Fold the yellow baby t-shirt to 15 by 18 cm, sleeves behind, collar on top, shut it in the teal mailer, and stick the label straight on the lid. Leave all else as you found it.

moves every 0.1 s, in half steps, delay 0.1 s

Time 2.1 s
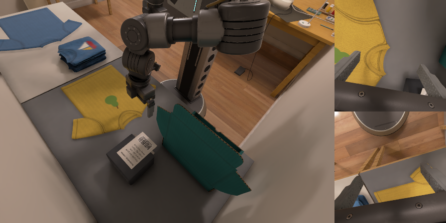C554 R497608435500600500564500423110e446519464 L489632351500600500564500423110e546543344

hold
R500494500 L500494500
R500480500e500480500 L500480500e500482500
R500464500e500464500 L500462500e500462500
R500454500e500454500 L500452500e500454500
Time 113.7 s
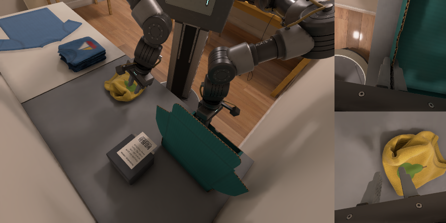C554 R478634375472596508432474569033e460528399 L557646339512598487428500431003e598542348

R465460507493502486503e432458531
R466462510493500488500
R469462508491500487500
R473468507491502487500
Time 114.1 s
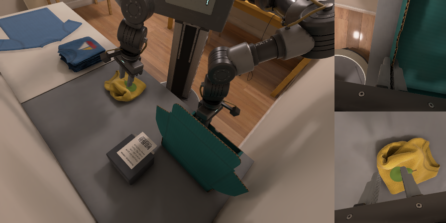C554 R471625376481598502431485571039e445520406 L557646339512598487428500431003e597541348

R476474506493502488505
R482482504493500488500
R491488502493500488500
R496492501
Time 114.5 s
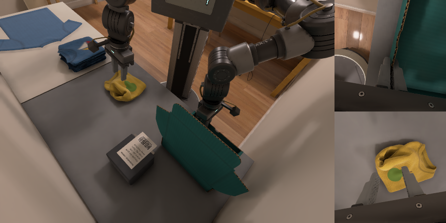C554 R466619378490599496431496572044e433516413 L557646339512598487428500431003e598542348

R500498500499500498500
R502500499
hold
R499500502500500500496
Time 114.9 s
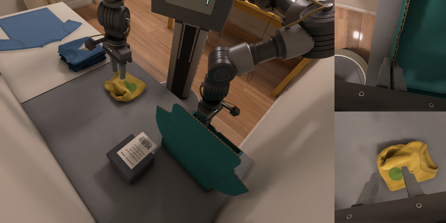C554 R465618378494600494431500572044e430516415 L557646339512598487428500431003e598542348

R505508505500496500500
R512520509501490498496
R519534513502488499500
R526546517502488499495
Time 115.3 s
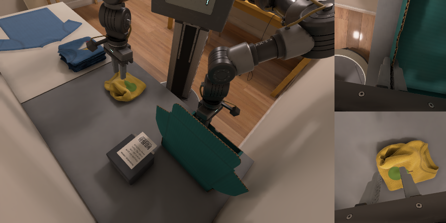C554 R466620379494600494428500570036e430517414 L557646339512598487428500431003e598542348

R530552520502488499500
R528556520501488498496
R523552516501490498500e511534482
R518546511501490498500e508530486
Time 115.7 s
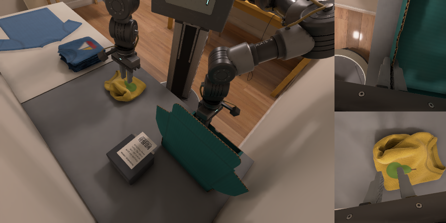C554 R472631382496600495422500563027e432525410 L557646339512598487428500431003e598542348

R509538505501494498500e505528489
R504534501
R498530499500500500500
R498526499e493534496
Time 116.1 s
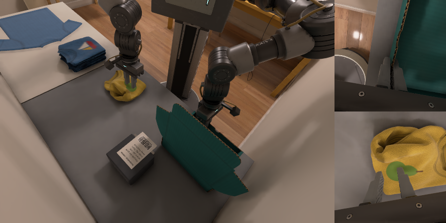C554 R475640384497600496420500559027e434531407 L557646339512598487428500431003e598542348

R498520499e492532498
R499516498e494526498
R497510495e494516500
R496504493
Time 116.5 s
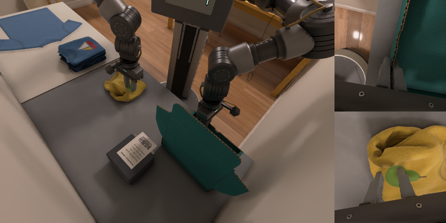C554 R474645383497600496419500559027e432538407 L557646339512598487428500431003e598542348

R493502486
R491502481
R489502480
R487502478
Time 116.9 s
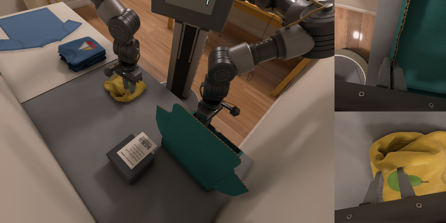C554 R473645380497600496419500559027e432539407 L557646339512598487428500431003e598542348

R487502478
R489502478
R489502480
R491504481
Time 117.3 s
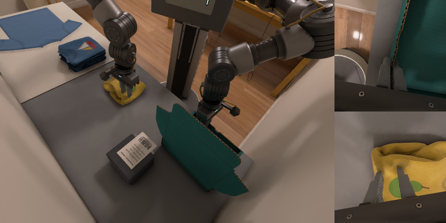C554 R470646376497600496419500559027e432539407 L557646339512598487428500431003e598542348

R490504483
R492504485
R490504483
R490506483
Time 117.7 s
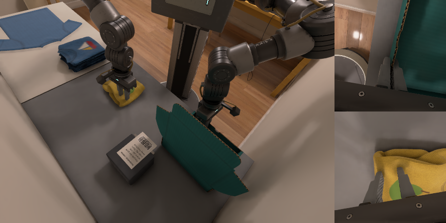C554 R468647372497600496419500559027e432541406 L557646339512598487428500431003e598542348

R492506485
R492504485
R492504485
R493504486
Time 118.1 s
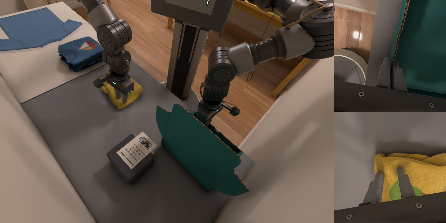C554 R466648369497600496419500559027e432542406 L557646339512598487428500431003e598542348

R493504486
R492502485
R491502487
R493502488
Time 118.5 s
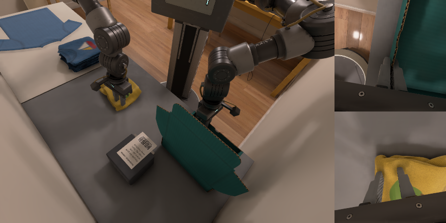C554 R464649366497600496419500559027e433543405 L557646339512598487428500431003e598542348

R494502490
R496500493
R497488497
R496476499
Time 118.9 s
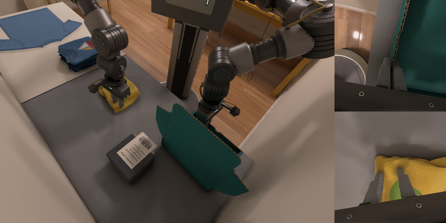C554 R463649363497600496419500559027e433543405 L557646339512598487428500431003e598542348

R496462501
R497456503500500500503e498460508
R498448508500504500500e495454511
R499448512499510502506
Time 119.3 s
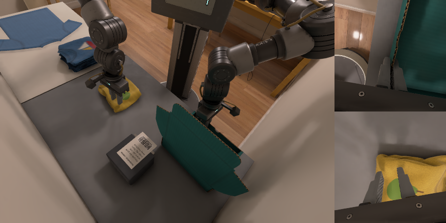C554 R462642364497600495419500559027e432537407 L557646339512598487428500431003e598542348

R499444520499512502500
R499440527499512502503
R500442529498512501500
R503448528498512501500
